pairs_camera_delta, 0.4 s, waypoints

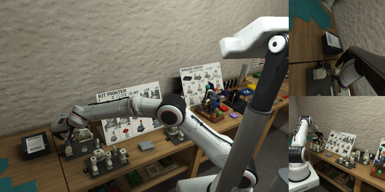R -422 235 1116, -2 64 77, -96 -23 16, 19, tips 21 38 176, 22 95 178, 9 61 106, -14 57 94, -30 55 85. Base. Camera 853, 6 -86 -51

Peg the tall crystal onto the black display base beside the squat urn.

position x=+0 y=+0 z=+0 grip=-8 thumb thumb_x=+0 thumb_y=+6 thumb_z=+0 index index_x=+0 index_y=-7 index_z=+0 middle middle_x=+0 middle_y=+0 middle_z=+0 ring ring_x=+0 ring_y=-1 ring_z=-1 little little_x=+0 little_y=+0 little_z=+0
